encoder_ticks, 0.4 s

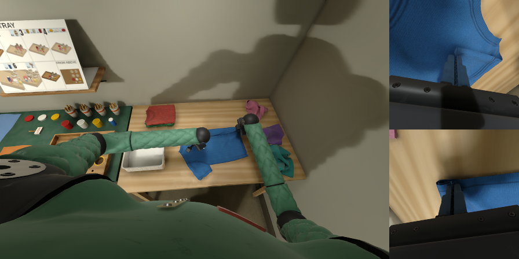R joints 12 14 -24 93 16 -79 -86, 746 -148 810, 30 10 -95, -89 -33 -32, 3. L joints 31 35 -74 109 23 -94 28, 569 123 817, 20 24 -95, 63 71 32, 3. Torso joints 932. Base. Camera 131 17 1678, 53 13 -84, 23 -97 0
2188,2211,1779,3106,2234,1144,1068,3,2402,2447,1208,3284,2309,979,2363,3,932,0,0,2048

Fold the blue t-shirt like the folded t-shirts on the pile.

2180,2212,1782,3105,2236,1167,1065,3,2390,2437,1211,3270,2287,975,2398,0,932,0,0,2048
